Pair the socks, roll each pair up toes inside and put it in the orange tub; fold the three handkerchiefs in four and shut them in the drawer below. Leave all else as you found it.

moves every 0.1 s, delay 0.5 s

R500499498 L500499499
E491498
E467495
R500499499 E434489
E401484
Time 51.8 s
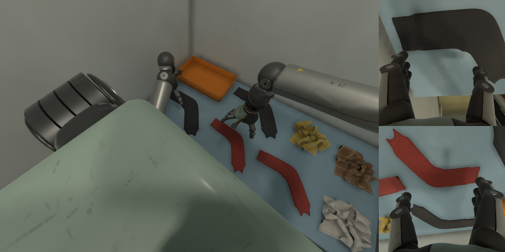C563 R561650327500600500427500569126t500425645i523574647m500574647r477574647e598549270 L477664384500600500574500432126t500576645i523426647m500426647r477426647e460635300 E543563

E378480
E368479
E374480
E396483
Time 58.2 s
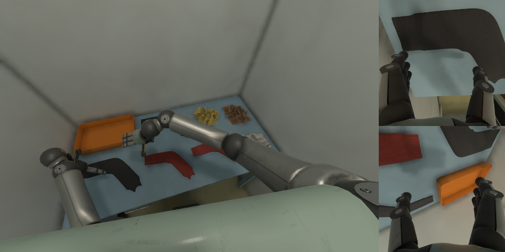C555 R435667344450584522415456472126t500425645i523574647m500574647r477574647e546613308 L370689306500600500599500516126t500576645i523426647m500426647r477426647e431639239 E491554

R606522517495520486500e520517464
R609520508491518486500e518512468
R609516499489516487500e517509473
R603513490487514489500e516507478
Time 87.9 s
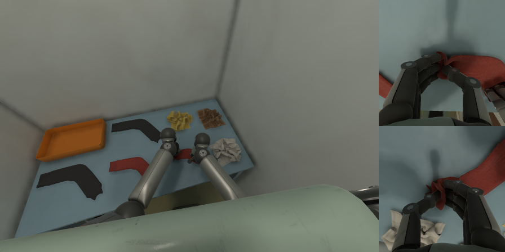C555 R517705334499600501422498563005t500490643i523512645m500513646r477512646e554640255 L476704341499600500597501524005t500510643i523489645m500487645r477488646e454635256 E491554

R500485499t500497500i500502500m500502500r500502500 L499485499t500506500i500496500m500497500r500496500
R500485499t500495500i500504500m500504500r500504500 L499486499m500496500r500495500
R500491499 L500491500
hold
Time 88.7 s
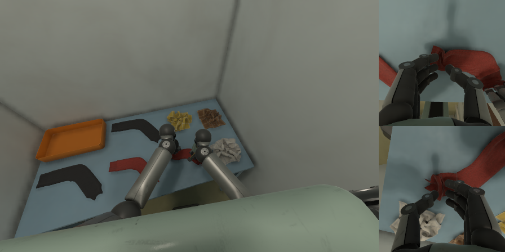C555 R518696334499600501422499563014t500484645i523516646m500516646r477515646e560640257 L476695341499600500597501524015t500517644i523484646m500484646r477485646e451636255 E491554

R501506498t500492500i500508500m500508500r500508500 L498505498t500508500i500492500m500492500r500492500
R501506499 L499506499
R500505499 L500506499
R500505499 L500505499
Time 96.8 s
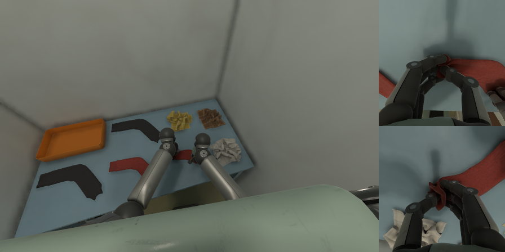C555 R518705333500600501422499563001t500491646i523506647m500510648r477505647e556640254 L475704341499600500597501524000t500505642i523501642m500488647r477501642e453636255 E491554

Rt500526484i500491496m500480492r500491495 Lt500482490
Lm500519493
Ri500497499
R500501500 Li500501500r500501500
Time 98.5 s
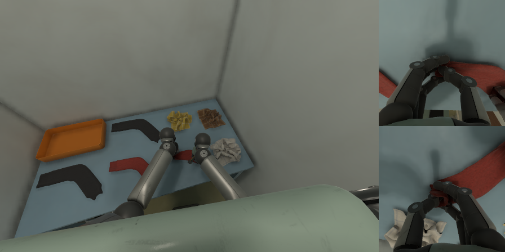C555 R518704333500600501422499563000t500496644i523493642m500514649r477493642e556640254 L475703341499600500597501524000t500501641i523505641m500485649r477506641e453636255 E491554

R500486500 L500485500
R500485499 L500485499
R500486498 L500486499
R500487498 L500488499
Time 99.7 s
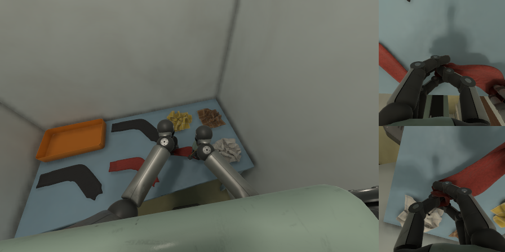C555 R518689333500600500422500563000t500498644i523492642m500515649r477490641e564639259 L475688341499600500597501524000t500498640i523506641m500484649r477507640e448636257 E491554

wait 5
B500503500
B500510500
B500521500
B500533500
B500543500
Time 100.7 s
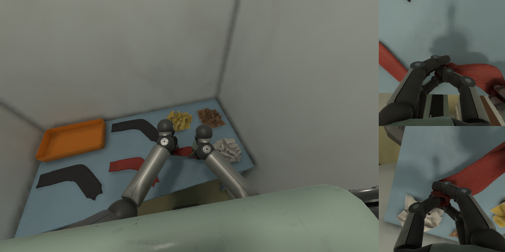C555 R518688333500600500422500563000t500498644i523492641m500515649r477490641e564639260 L476687340499600500597501524000t500498640i523506641m500484649r477507640e448635257 E491554

B500552500
B500557500
B500562500
B500565500
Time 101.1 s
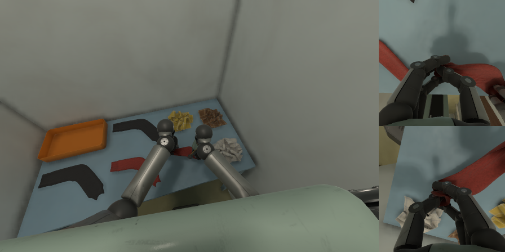C555 R517688333499600500422499563000t500498644i523492641m500515649r477490641e561639259 L475687340499600499597502524000t500498640i523506641m500484649r477507640e444635256 E491554

B500565500
B500563501
B500558501
B500554500
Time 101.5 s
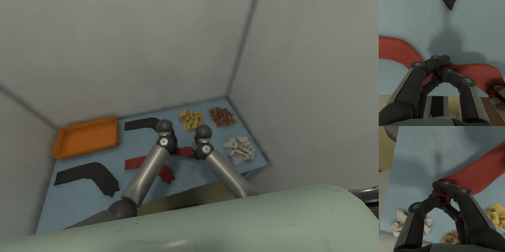C555 R517688333500600500422500563000t500498644i523492641m500515649r477490641e561639259 L475687340499600500597501524000t500498640i523506641m500484649r477507640e444636256 E491554

B500547500
B500537500
B500527500
B500515500
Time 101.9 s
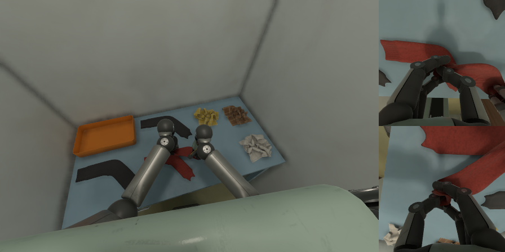C555 R518688333500600500422500563000t500498644i523492641m500515649r477490641e565639260 L476687341499600500597501524000t500498640i523506641m500484649r477507640e448635257 E491554

R504500499500500501500
hold
hold
hold
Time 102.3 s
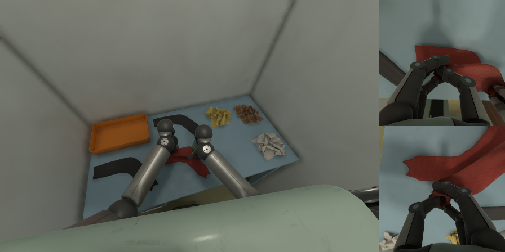C555 R519688333500600500422500563000t500498644i523492641m500515649r477490641e566639260 L476687341499600500597501524000t500498640i523506641m500484649r477507640e449636257 E491554

hold
hold
hold
L501499499
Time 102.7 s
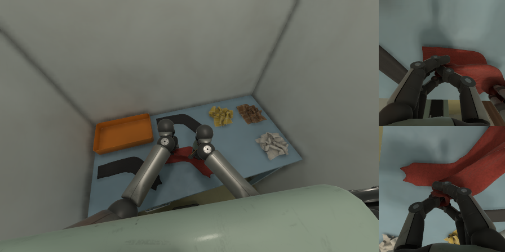C555 R519688333499600500422499563000t500498644i523492641m500515649r477490641e565639259 L476687341499600500597501524000t500498640i523506641m500484649r477507640e448635257 E491554

hold
R500501497 L501501498
R500503494500501500500 L500503497500501500500
R499506492500502500500 L501506495500502500500
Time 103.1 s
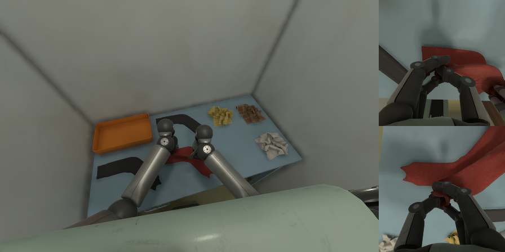C555 R518688333499600500422499563000t500498644i523492641m500515649r477490641e564639259 L476687340499600500597501524000t500498640i523506641m500484649r477507640e447635257 E491554

R499508490500503500500 L501508495500502500500
R499510490500503500500 L501510495500502500500
R499511491500503499500 L501511495501502500500
R499512492500503499500 L502512496501503500500
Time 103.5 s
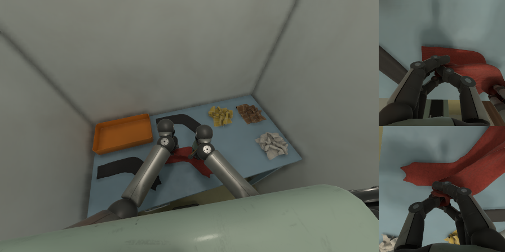C555 R518688333499600500422499563000t500498644i523492641m500515649r477490641e564639259 L476687340499600500597501524000t500498640i523506641m500484649r477507640e448636257 E491554

R500512493501503500500 L501512496500503500500
R500512495 L500513497
R500513496500502500500 L500513498
R499513497 L501512498
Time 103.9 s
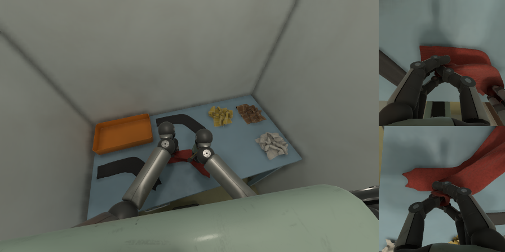C555 R518692329499600500425499566000t500498644i523492641m500515649r477490641e565640256 L476691339499600499598501521000t500498640i523506641m500484649r477507640e449636255 E491554

R499511498 L500510499
R500508499 L499508499
R500505499 L500505499
L500503499
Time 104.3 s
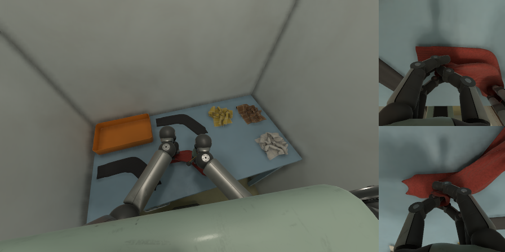C555 R518698327500600501428499569000t500499644i523491641m500515649r477490641e563640252 L477697338499600500598501518000t500498640i523506641m500484649r477507640e450637253 E491554

L500501499
R500500500
hold
hold
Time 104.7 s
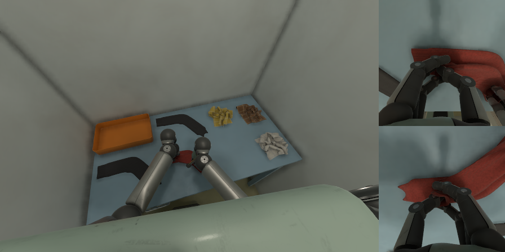C555 R517703326500600500428500570000t500499643i523491641m500516649r477490641e561640250 L477702337499600500598501518000t500498640i523506641m500484649r477507640e452637252 E491554

hold
hold
L501499499
hold
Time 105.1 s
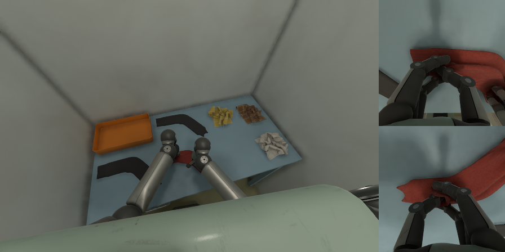C555 R517704326500600500428500570000t500499643i523491641m500516649r477490641e560640250 L477703337499600500598501518000t500498640i523506641m500484649r477507640e452637253 E491554

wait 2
L500500500
hold
Rt500519488i500500499m500476491r500501500 L500500499t500488493i500500501m500523491r500499501
Rt500509494i500507502m500483494r500508503 Lt500497498i500493503m500517494r500493503
Rt500495500i500516505m500492496r500517505 Lt500509503i500486505m500508496r500485505
Rt500489501i500518505m500495497r500518505 Lt500514505i500484505m500505497r500484505
Rt500488501i500517504r500518504 Lt500515505m500505497r500487504
Rt500489502i500513503m500496498r500514503 L500499499t500514504i500492502m500504497r500493502
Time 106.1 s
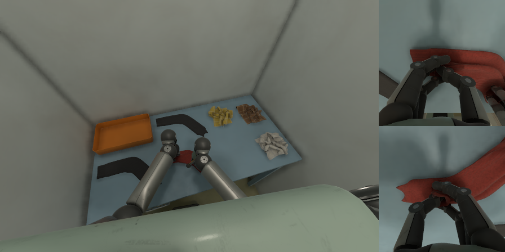C555 R517704326500600500428500570000t500499643i523491641m500516649r477490641e560640250 L477703338499600500598501518000t500498640i523506641m500484649r477507640e452636253 E491554

Ri500510502m500497498r500510502 Lt500510503i500496501m500503498
Rt500499500i500505501r500506501 Lt500507502i500499500m500501500
R500499498t500499500i500501500m500502500r500501500 L499500499t500507501i500498500m500497501r500497500
R501500498i500498500m500503501r500498500 L498500499i500498500
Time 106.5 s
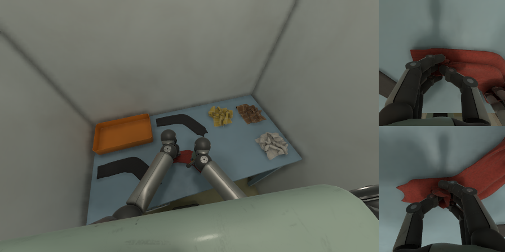C555 R517704326500600500428500570003t500493644i523505645m500513648r477505645e560640250 L477703337499600500598501518001t500506643i523494645m500487648r477494645e452636253 E491554

R502500497t500497500i500500499m500506501r500500499 L498500499t500506500i500496500m500495500r500496500
R502500497 L498500499t500505500i500496500m500496500r500496500
R502500497t500497500i500502500r500502500 L497500498t500505500i500496500m500496500
R502500497t500496500i500503500m500504500r500503500 L497500498t500505499i500496500m500496500r500496500
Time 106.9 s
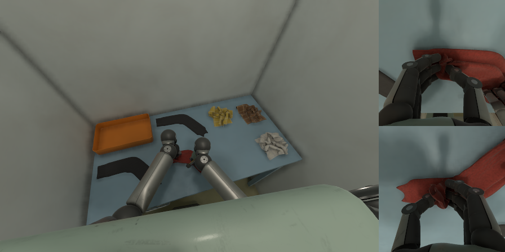C555 R517704326500600500428500570007t500485645i523515647m500510646r477515647e560640250 L477703337499600500598501518008t500516646i523489647m500490646r477489646e452637252 E491554

R502500497i500503500 L497500499i500496500m500496500r500496500
R502501497t500495500i500504500m500504500r500504500 L497500499500501500500t500504499i500496500m500496500r500496500
R502500497t500498500i500502500m500502500r500502500 L497500498t500504500i500496500m500496500r500496500
R502499497t500494500i500505500m500505500r500506500 L497500498t500504500i500496500m500496500r500496500
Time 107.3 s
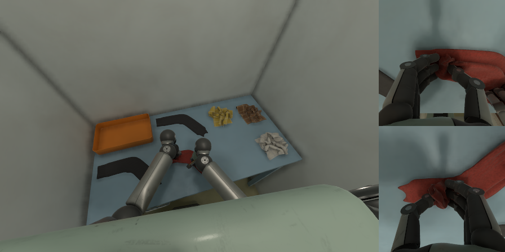C555 R518704325500600500428500570014t500484645i523515646m500515647r477515646e560640249 L476703337499600500598501518018t500521646i523485647m500485646r477485646e452637252 E491554

R502500497t500496500i500503500m500503500r500504500 L497500499t500505500i500495500m500495500r500495500
Rt500492500i500505500m500506500r500507500 L497500499
R501500498t500495500i500502500m500502500r500504500 L497500498t500505500i500495500m500495500r500495500
R502500497t500492500i500505500m500506500r500507500 L497500499t500504500i500496500m500496500r500496500
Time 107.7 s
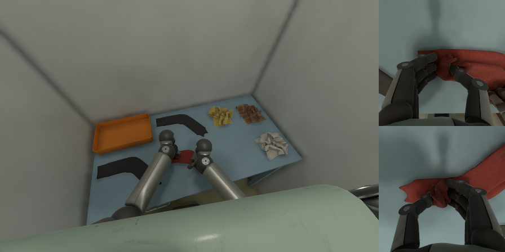C555 R519704325500600500428500570021t500480645i523519646m500518646r477519647e561640248 L475703337499600500599501517027t500526645i523481647m500481646r477481646e452637252 E491554

R502500497t500495500i500503500r500505500 L497500499t500505500i500495500m500495500r500495500
R502500497t500492500i500506500m500508500r500508500 L497500499t500505500i500496500m500496500r500496500
R502500497i500504500r500506500 L497500498t500505500i500495500m500495500r500495500
R502500497t500492500i500506500m500509500r500508500 Lt500505500i500496500
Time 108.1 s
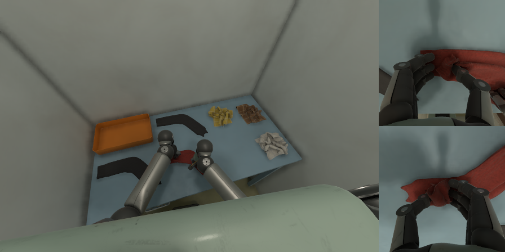C555 R520704324500600500428500570030t500475645i523523646m500522646r477524646e562640248 L473703337499600500599501517036t500530645i523476647m500476646r477476646e451637251 E491554

R502500497 L497500499t500505500i500495500m500495500r500495500
R502500498t500492500i500507500m500509500r500508500 L497500499t500505500
R502500498t500493500i500507500m500507500r500507500 L497500499t500506500i500496500m500496500r500496500
R501500498t500492500i500508500m500508500r500508500 L497500499t500505500i500496500m500496500r500496500
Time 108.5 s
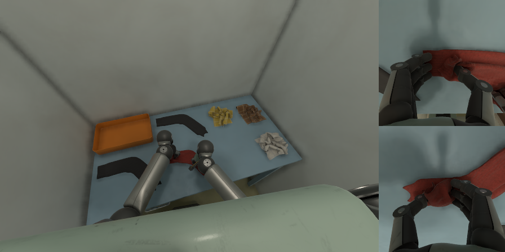C555 R521704323500600500428500570042t500469645i523527647m500528646r477530646e562640247 L472703337499600500599501517046t500535645i523471647m500471646r477471646e451637251 E491554

R501500497t500493500i500509500m500507500r500507500 L497500499t500506500i500495500m500495500r500496500
R502500497t500493500i500508500m500507500r500507500 L497500499t500506500i500495500m500496500r500496500
R502500497t500492500i500509500m500507500r500507500 L497500498i500496500m500496500r500496500
R502500497 L498500498t500505501i500496500m500496500r500495500
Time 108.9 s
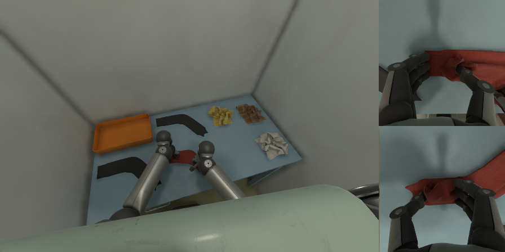C555 R522704322500600500428500570057t500462645i523533646m500536646r477536646e563640246 L471703337499600500599501517054t500539644i523467647m500467646r477467646e450637251 E491554

R502500497t500493499i500508499m500506500r500507500 L498500499t500505501i500496500m500496500
R502500498m500504500 L497500499t500506501i500495500m500495500r500495500
R502500498t500496500i500506499m500505500r500506500 L497500499
R502500498t500501500i500500501m500503500 L498500499t500506500i500496500m500495500r500495500
